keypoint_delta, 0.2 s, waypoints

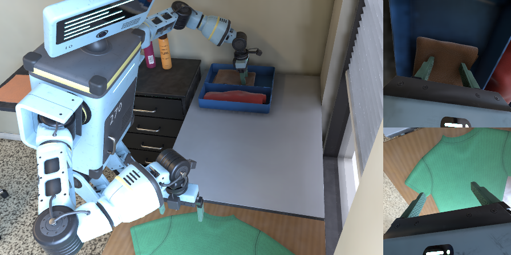R -104 877 617, 0 100 -1, 96 0 -27, 110. L 187 1002 1499, 13 99 -3, -27 0 -96, 62. Base. Camera 1038, -5 66 75, 100 8 0

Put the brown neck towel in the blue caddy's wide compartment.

R500500500 L513484493474504524497500493 B500500500
